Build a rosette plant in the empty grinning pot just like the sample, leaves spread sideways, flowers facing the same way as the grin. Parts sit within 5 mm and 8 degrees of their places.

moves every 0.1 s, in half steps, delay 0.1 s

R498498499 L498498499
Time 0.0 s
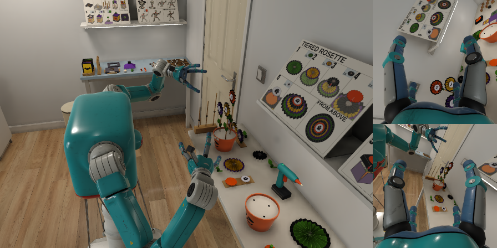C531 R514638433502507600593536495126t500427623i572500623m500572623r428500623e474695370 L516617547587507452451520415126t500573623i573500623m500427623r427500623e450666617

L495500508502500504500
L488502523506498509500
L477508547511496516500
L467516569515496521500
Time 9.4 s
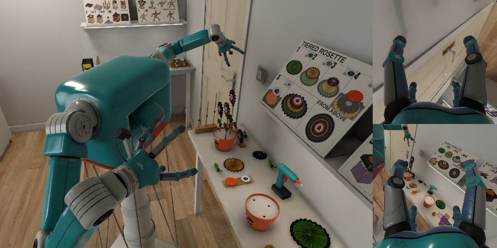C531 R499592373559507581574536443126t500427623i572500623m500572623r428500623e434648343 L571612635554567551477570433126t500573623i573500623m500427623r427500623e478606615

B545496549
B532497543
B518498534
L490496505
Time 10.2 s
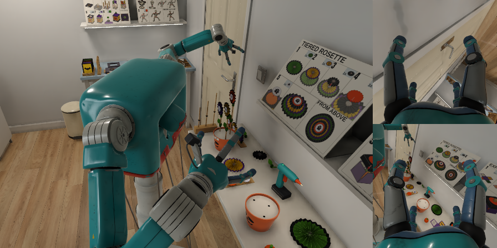C531 R525592372550507586579536451126t500427623i572500623m500572623r428500623e459648336 L570612640548567556484570431126t500573623i573500623m500427623r427500623e478606611

hold
hold
L497496501
hold
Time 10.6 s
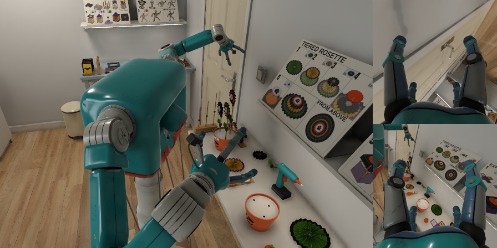C531 R524592372550507586579536451126t500427623i572500623m500572623r428500623e459648336 L569612640548567557484570430126t500573623i573500623m500427623r427500623e478606611

B500500500
L502498497
L509500487497502498500
L523500467492506497500
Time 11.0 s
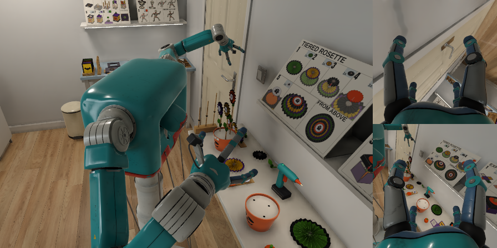C531 R525592372550507586579536451126t500427623i572500623m500572623r428500623e459648336 L570612640548567556484570430126t500573623i573500623m500427623r427500623e478606611

L537502446488510497500
L548502421483512496500e535498501
L554500401479514496500e548496500
L554496383475518498500e556490498
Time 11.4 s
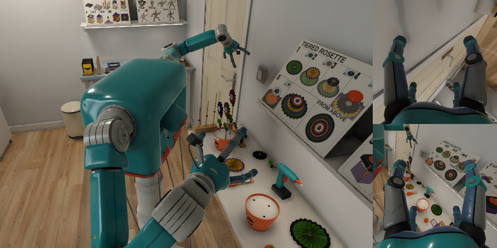C531 R525592372550507586579536451126t500427623i572500623m500572623r428500623e459648336 L578613626554571545481563425126t500573623i573500623m500427623r427500623e486604611

L551492369474518500500e560480496
L541488358473518502500e558474495
L528486349472518506500e563468491
L512484348475518510500e561460487
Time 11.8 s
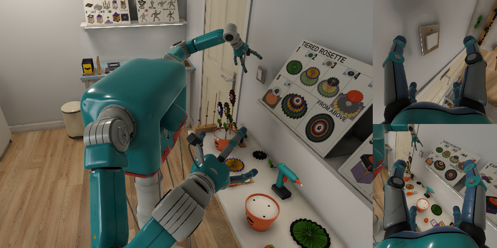C531 R525592372550507586579536451126t500427623i572500623m500572623r428500623e459648336 L588612600558577527472550418126t500573623i573500623m500427623r427500623e496601611

L496478355477514514500e555450485
L476480363482510517500e550446482
L461480380485506519500e542442479
L447482397490500522500e530434479
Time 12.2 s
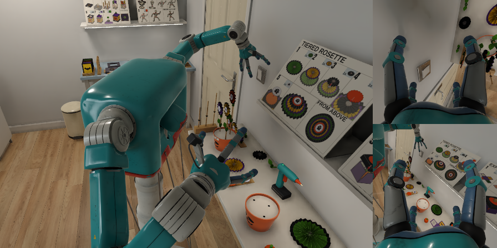C531 R525592372550507586579536451126t500427623i572500623m500572623r428500623e459648336 L587609569552585508460533415126t500573623i573500623m500427623r427500623e508590607

L436482418494494525500e520430477
L428484437497488524500e507434478
L424486456499482523500e495434478
L421486471502476523500e487438480
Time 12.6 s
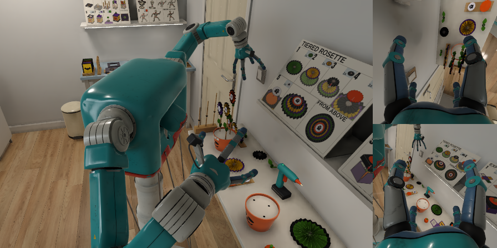C531 R525592372550507586579536451126t500427623i572500623m500572623r428500623e459648336 L574606550536593506459522412126t500573623i573500623m500427623r427500623e512575602

L423486484503474521500e479442482
L426488493504472519500e470448483
L431488501504470517500e466456486
L434490503505472515500e467464488
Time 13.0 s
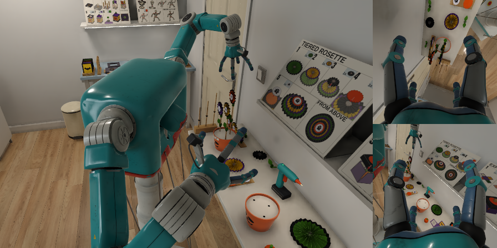C531 R525592372550507586579536451126t500427623i572500623m500572623r428500623e459648336 L558604546520597514473519406126t500573623i573500623m500427623r427500623e508563598

L443488504504474512500e468470491
L452492505503476509500e469476492
L461492506502480508500e474484495
L471494505501484506500e481490497
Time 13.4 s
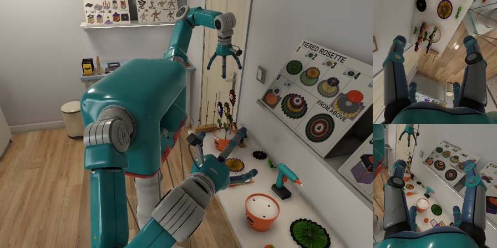C531 R525592372550507586579536451126t500427623i572500623m500572623r428500623e459648336 L545602547508598520491521403126t500573623i573500623m500427623r427500623e501556596

L481496504501490503500e488494497
L490498501501496503500
hold
hold
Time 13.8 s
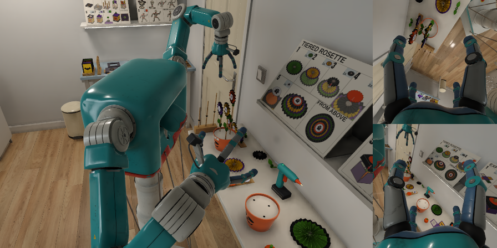C531 R525592372550507586579536451126t500427623i572500623m500572623r428500623e459648336 L540602548503598521498521402126t500573623i573500623m500427623r427500623e498554596

hold
hold
L499496502
hold
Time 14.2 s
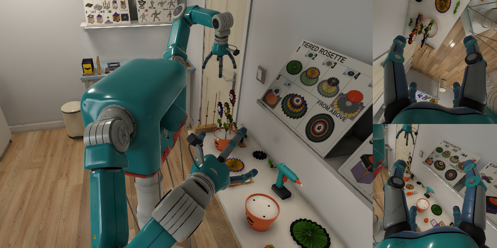C531 R525592372550507586579536451126t500427623i572500623m500572623r428500623e459648336 L540602548503598521498521402126t500573623i573500623m500427623r427500623e498554596

hold
L498496499
hold
hold
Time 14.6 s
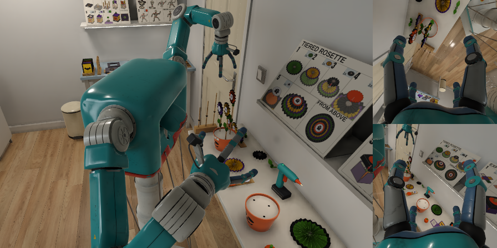C531 R525592372550507586579536451126t500427623i572500623m500572623r428500623e459648336 L540601548503598521498521402126t500573623i573500623m500427623r427500623e498554596

L507496512502494497500t500492500i491500500m500509500r509500500
L516492522504486491500t500488500i488500500m500512500r512500500
L527488539507480485500t500489500i489500500m500511500r511500500
L536488552509476482500t500491499i490500499m500510499r510500499
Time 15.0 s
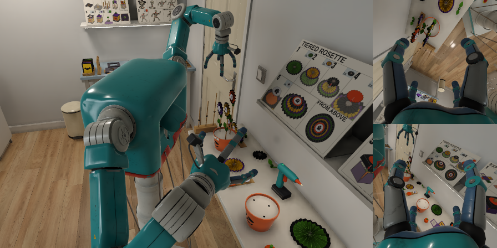C531 R525592372550507586579536451126t500427623i572500623m500572623r428500623e459648336 L543601551506597524505523403113t500563623i563500624m500437624r437500624e495554596

L541490562509472479500t500494500i489500500m500511500r511500500
L542494567508472477500t500495500i489500500m500511500r511500500
L540500568506470475500t500495500i488500500m500512500r512500500
L536504566505470477500t500493500i488500500m500512500r512500500
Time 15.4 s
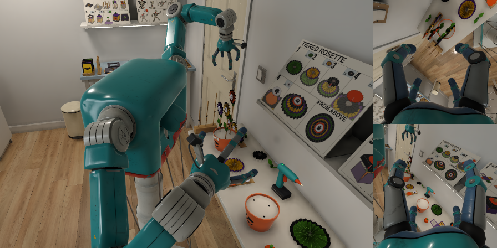C531 R525592372550507586579536451126t500427623i572500623m500572623r428500623e459648336 L551599563513594530526526407095t500556623i552500623m500448623r448500623e490552595

L534506565502470478500t500492500i488500500m500512500r512500500
L531510563501470479500t500492500i488500500m500512500r512500500e486506503
L528514561500468481500t500492500i488500500m500512500r512500500e492510509
L524518558499468480500t500491500i488500500m500512500r512500500
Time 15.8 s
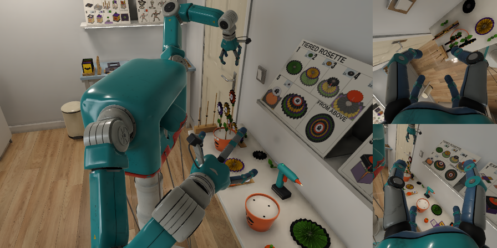C531 R525592372550507586579536451126t500427623i572500623m500572623r428500623e459648336 L560602578521591537553521418069t500546623i537500623m500463623r463500623e485552595

L521520556497468482500t500488500i488500500m500512500r512500500
L516520553496468483500t500488500i494500500m500506500r506500500
L514522549495468482500t500488500i494500500m500506500r505500500
L512524548494468484500i498500499m500502499r502500499
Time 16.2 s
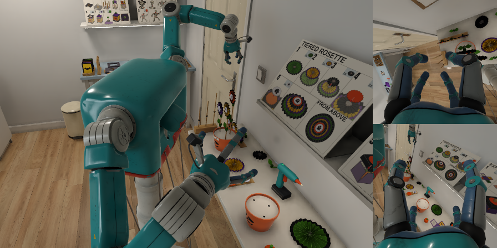C531 R525592372550507586579536451126t500427623i572500623m500572623r428500623e459648336 L564606590523589540573511433044t500532623i525500623m500475623r475500623e484551594

L510526547494466484500t500494498i487500496m500513496r513500496
L509528546493466486500t500497500i499500500m500501500r502500500
L506528542494466487500t500494498i494500498m500506498r506500498
L504530538493466488500t500488495i486500493m500514493r513500493
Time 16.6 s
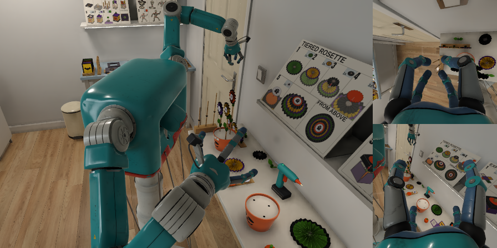C531 R525592372550507586579536451126t500427623i572500623m500572623r428500623e459648336 L566613600523588541588499453030t500525623i519500622m500481622r481500622e485552595

L501530536491468487500t500499500i501500500m500499500r499500500
L499530535491466487500t500503502i508500503m500492503r493500503
L496530533490466489500
L495532530489466491500
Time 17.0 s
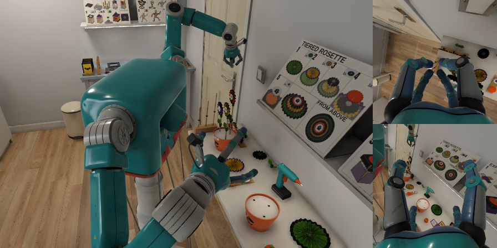C531 R525592372550507586579536451126t500427623i572500623m500572623r428500623e459648336 L567620608520589541597489477027t500522622i519500622m500481622r482500622e487552595

L493534529489466491500r497500501
L493534526489466491500
L489534524488466492500
L488532523490466494500
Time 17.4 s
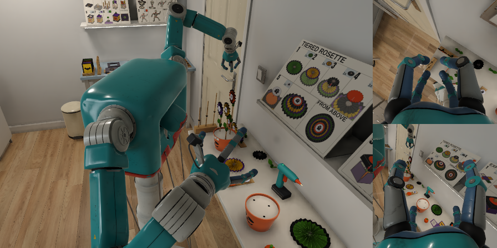C531 R525592372550507586579536451126t500427623i572500623m500572623r428500623e459648336 L566627613517591539598482500032t500523623i522500623m500478623r478500623e488553596

L487532520490466494500
L486534517489466495500
L485534516487464494500
L483532515487464494500
